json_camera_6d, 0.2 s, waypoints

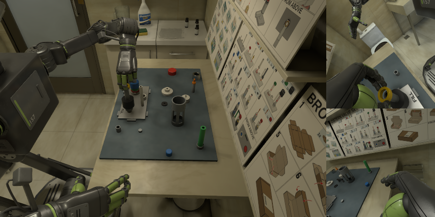R -153 181 539, 1 -12 99, 100 2 -1, 96, tips 15 -12 123, 21 106 124, 4 106 125, -13 107 122, -28 104 102. L -153 -96 862, 0 74 67, 4 -67 74, 26, tips 15 -23 124, 24 -64 126, 7 -64 126, -10 -43 56, -22 -41 51. Base. Camera 674, 0 -74 -67
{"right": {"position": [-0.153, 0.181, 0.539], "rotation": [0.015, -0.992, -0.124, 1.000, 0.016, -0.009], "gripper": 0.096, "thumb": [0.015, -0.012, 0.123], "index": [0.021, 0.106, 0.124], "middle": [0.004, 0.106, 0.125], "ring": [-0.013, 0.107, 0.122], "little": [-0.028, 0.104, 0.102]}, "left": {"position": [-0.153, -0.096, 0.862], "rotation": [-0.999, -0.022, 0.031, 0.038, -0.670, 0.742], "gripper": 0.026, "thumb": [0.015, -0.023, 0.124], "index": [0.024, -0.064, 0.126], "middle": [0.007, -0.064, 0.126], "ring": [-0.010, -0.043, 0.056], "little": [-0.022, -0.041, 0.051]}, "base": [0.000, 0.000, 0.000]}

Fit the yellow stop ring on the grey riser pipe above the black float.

{"right": {"position": [-0.153, 0.181, 0.539], "rotation": [0.015, -0.992, -0.123, 1.000, 0.016, -0.009], "gripper": 0.096, "thumb": [0.015, -0.012, 0.123], "index": [0.021, 0.106, 0.124], "middle": [0.004, 0.106, 0.125], "ring": [-0.013, 0.107, 0.122], "little": [-0.028, 0.104, 0.102]}, "left": {"position": [-0.153, -0.094, 0.864], "rotation": [-0.999, -0.018, 0.035, 0.038, -0.670, 0.742], "gripper": 0.011, "thumb": [0.016, -0.033, 0.122], "index": [0.024, -0.060, 0.125], "middle": [0.007, -0.059, 0.124], "ring": [-0.010, -0.043, 0.056], "little": [-0.022, -0.041, 0.051]}, "base": [0.000, 0.000, 0.000]}
